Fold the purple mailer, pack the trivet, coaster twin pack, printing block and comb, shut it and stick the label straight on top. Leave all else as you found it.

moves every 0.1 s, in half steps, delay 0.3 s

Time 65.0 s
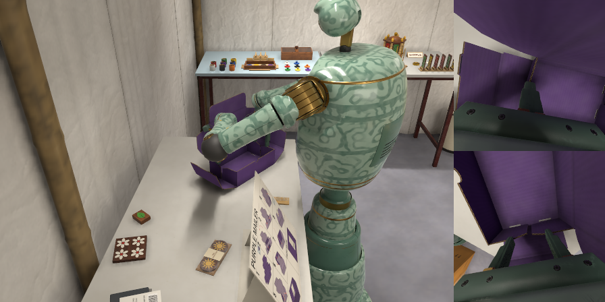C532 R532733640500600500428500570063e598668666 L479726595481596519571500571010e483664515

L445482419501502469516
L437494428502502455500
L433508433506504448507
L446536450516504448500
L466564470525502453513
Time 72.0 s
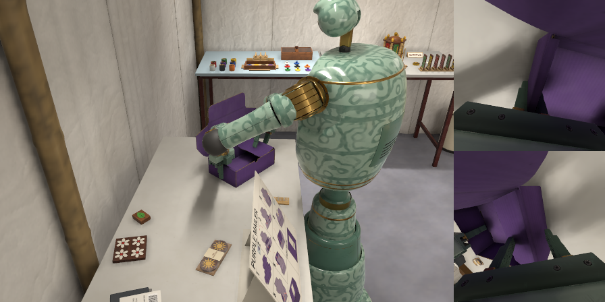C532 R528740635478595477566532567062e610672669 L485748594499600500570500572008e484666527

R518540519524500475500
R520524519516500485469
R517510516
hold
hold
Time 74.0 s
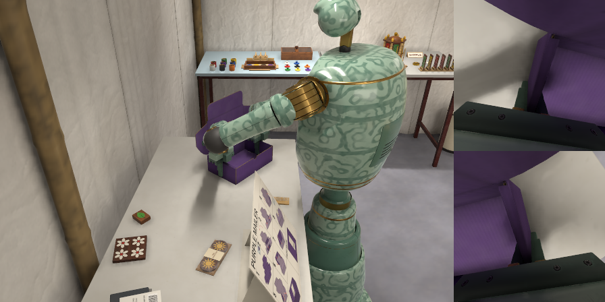C532 R528749647500600500567499574008e594670662 L484748601500600500567500574008e486667534

R481500545500494502500 L488500536500494500500
R483498545500494502500 L489500537500494500500
R484498542500494502500 L490500533500494500500
R490498526 L493500521
R496498509
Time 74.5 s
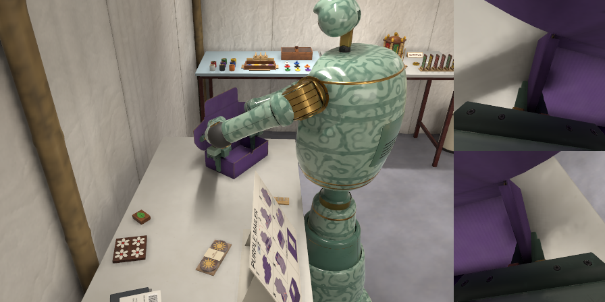C532 R524749659501600500563499578008e591669661 L482748611500600500563500578008e489668544

L498500500
hold
hold
B496505495
R502498500 B490514486
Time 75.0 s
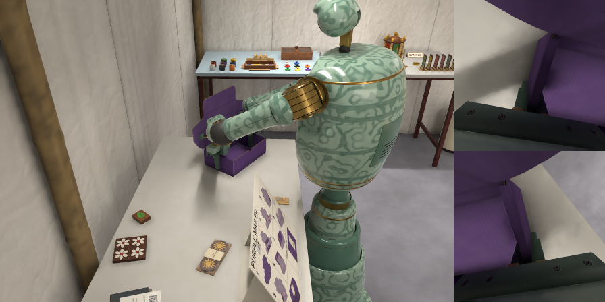C532 R523749663501600501562499578008e589668660 L481748614500600500562500578008e490668546

B484524476
R501498494 B480532470
B478535467
B479533468
B481528472
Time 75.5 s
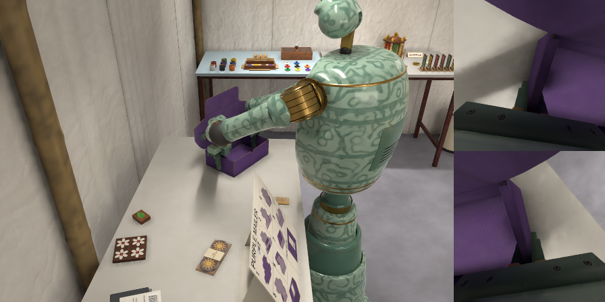C532 R528749657501600500567499574008e594668650 L483748610500600500567500575008e488668543

B486521479
B493511489
L498500501
hold
hold
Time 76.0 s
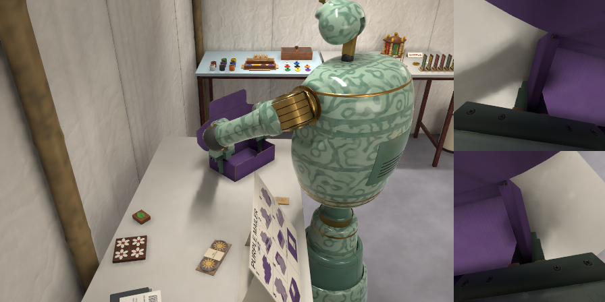C532 R534749647501600501573499568008e599668635 L485748605500600500573500568008e484668537

hold
hold
hold
hold
R497500505514500511508 L497500503514500511508
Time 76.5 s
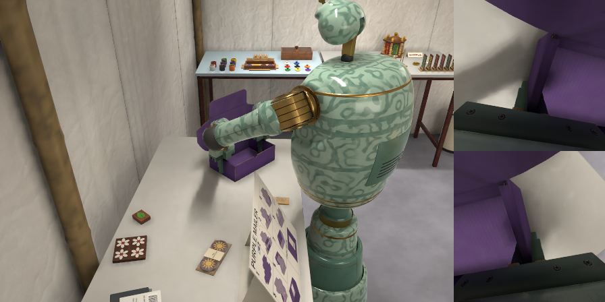C532 R533749648501600500573499568008e599668635 L485748605500600500573500568008e484668538

R494502509525500524500 L494502507526500522500
R491504510532500530500 L491504510534502530500
R491502510532500530500 L491502510534502530500
R491502510534500532500 L491502510534502529500
R491504510530500530500 L491504510531502526500
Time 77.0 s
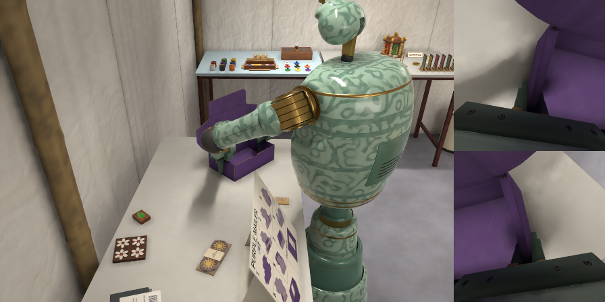C532 R532749649485597517573499568009e606669638 L484749607484597517573500569009e482669532

R492510506520500519500 L494510507522502520500
R494518507 L495518505
R502520511513504499500 L490520500501498513500
R509516516520510492511 L485516492493492521510
R516512520528516486500 L478512487489488530500
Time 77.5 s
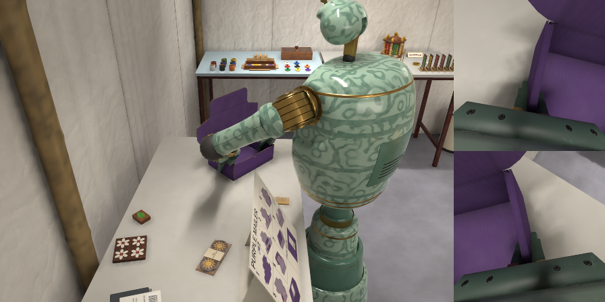C532 R531748650472591531573499568009e613672639 L483747608471591530572500569009e481671527

R519510517526516484519 L481510483487486530520
R516510512519510490500 L485510486
hold
R505512503 L497512495502498509500
hold
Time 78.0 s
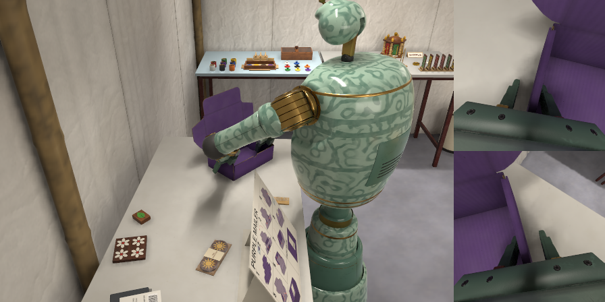C532 R533748653485589543577483561040e608673636 L480747606458589519567516573040e484673531

hold
L499524496
L499532496e509508504
L499534494
R504514501 L497530493
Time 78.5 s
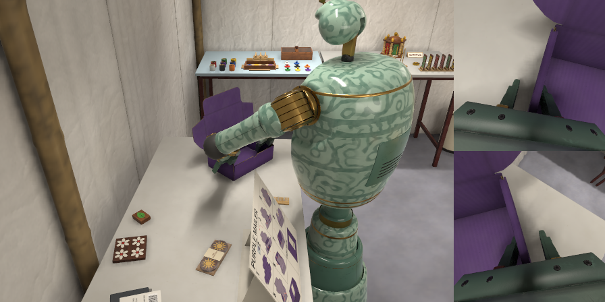C532 R533748654485588544578482561040e608673636 L480747606457588518566517573040e485673531

R504524501 L497520493
R504532501 L497510495
R506532501 L497508495
R505528503
R505518503 L497512497503500507500
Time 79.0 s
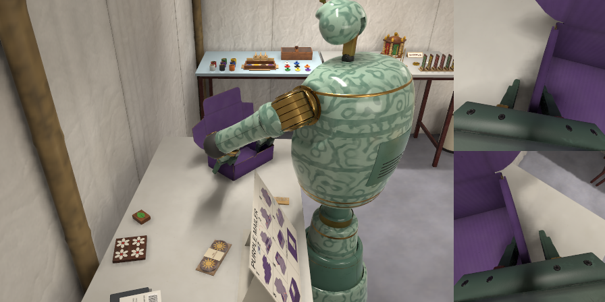C532 R533748653485588544578483561039e608673636 L480748606458589518566517573040e484672532

R505508503
R505506503
hold
R503510503
hold
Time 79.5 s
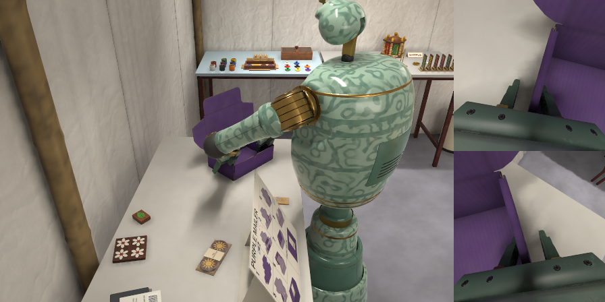C532 R533748653486589544578483561040e608673636 L480747606457588518566518573040e484672532

hold
hold
L499512496
R504506501e501498502 L499506496501500502500
R503480497496496501500 L505480495501502494500
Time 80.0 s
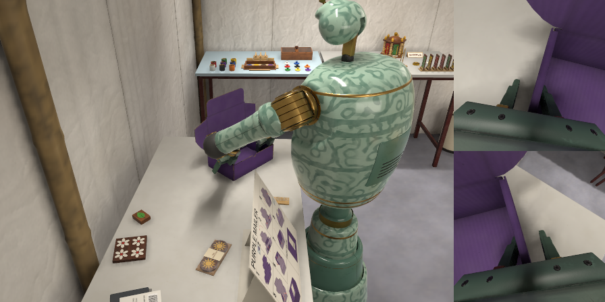C532 R533748654485588544578482561040e608673636 L480747606456588518566518573040e484672532

R500448490485494501500 L511450496499504487500
R497424485482498490500 L516424500487502485500
R497420479483500476491 L520420501475498486491
R493434478484502470500 L519434506468496488500
R490454481488504471500 L517454508469496493500
R493474486494502480500 L513474507481498495500
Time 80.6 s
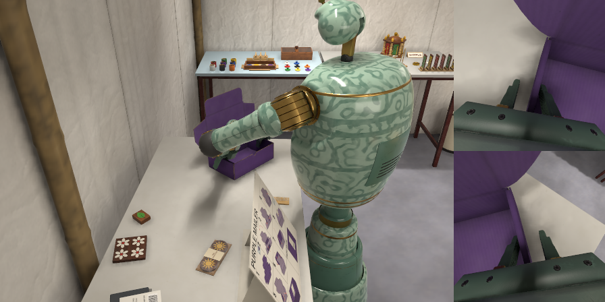C532 R533737651489593535576485564035e607667640 L482736605466593513568515572039e480666532

hold
L502498499
R500500498500500500469 L502498499500500500469
hold
hold
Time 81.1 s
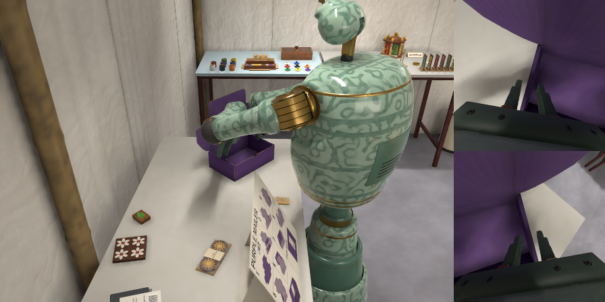C532 R532729648506595529573476564030e599663639 L485728607471596496568524570030e482662540

hold
L500502500
R500510500 L500512500
R500522500 L500522500
R502528499 L500526498
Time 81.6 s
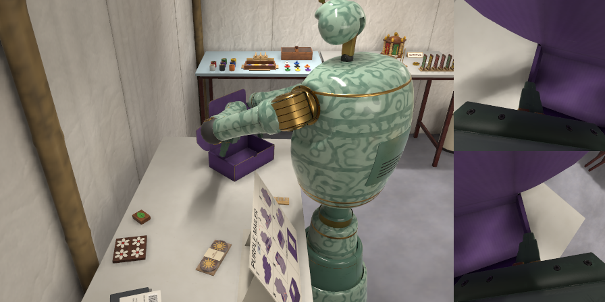C532 R532729648506595529573476564000e599663639 L485728607471596496568524570000e482662540

R502524500 L500524498
R502526500 L500526498
hold
hold
hold
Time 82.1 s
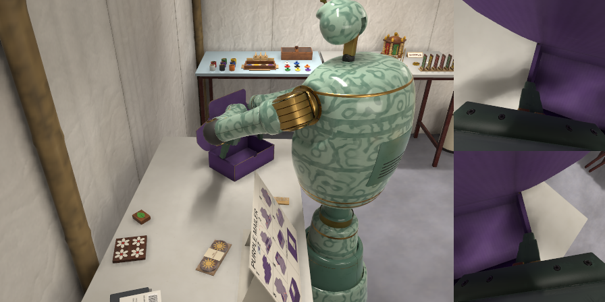C532 R532731648505595530573476564000e598664637 L486731607470595496568524570000e484664541

hold
hold
R504524501 L499526498
R502526500 L499528498
R502528500
hold
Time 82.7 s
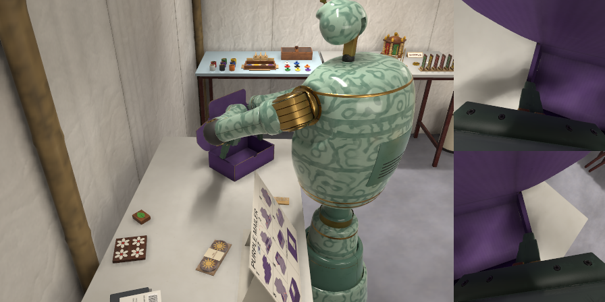C532 R532732648506595530573476564000e598664637 L486731607470595496568524570000e484664541

hold
R504504501496502501500 L499506498e493494496
R504480501493500503500e518484521 L499482496501500494500
R510454500485496513500 L494458490512500484500
R524436493479490522500 L488440479523498479510
R559446483480484516500 L469456450521488482507
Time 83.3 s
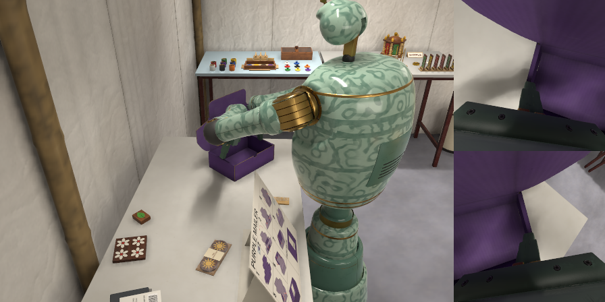C532 R532731648506596529573476564000e599663639 L486731607471596496568524569000e482663540

R587464477485478505500 L447482426512476491526
R604476475488476497500 L436498413507470496500
R607480473489476493500 L436500411505470497540
R609478472489476493500 L437502409503472497522
R609478474489476493500 L436506411502474499524
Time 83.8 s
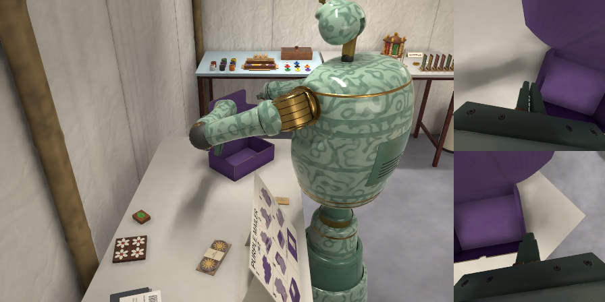C532 R545719645493599514565494575000e623659650 L477721595482598508561505579021e471658518

R609478474492476492500 L436508411500478500500
R609478474492476492500 L437512409500480500521
R607478473490476491500 L439512410498482501500
R598480476492478492500 L441516410496484501519
R563488484495486495500 L439516410498486501500
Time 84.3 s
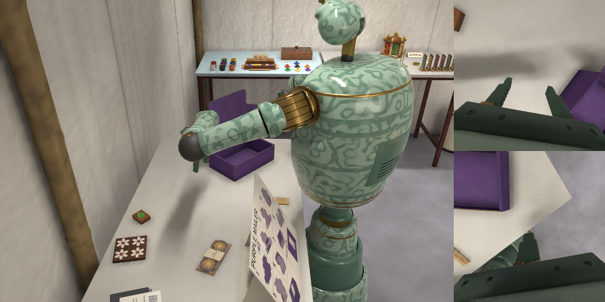C532 R573713638496600505547497588000e648653652 L461722571482598506541502591084e468654495

R526496494 L437518409500486502500
L437518409500486500500
L438518412500484500500
L438516412502484500500
L438516412502484500500
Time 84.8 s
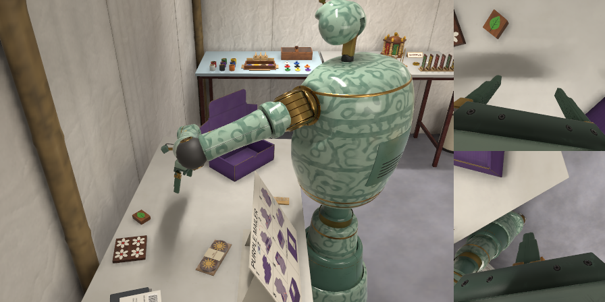C532 R590710634499600500536500593000e660648650 L445727547480598502528504596110e470648478

L435518409502482499500
L436518411502482499500
L436516411502482500500
L438516412501480502500
L438516412501480502500
